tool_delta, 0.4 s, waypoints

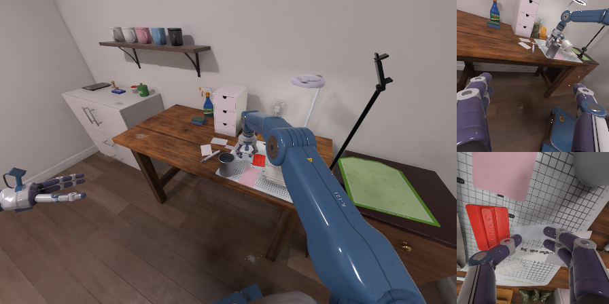R 98 551 640, 0 99 10, -100 -1 9, 34, tips 0 -26 145, 12 25 146, -12 25 146. L -494 419 321, 73 36 58, 68 -28 -68, 126, tips 0 75 145, 12 -74 147, -12 -74 147. Camera 583, 0 64 77, 100 -1 0

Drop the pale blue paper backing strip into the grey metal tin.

R500501513499500500501t500500500i500500500m500500500 L500500500500500500500
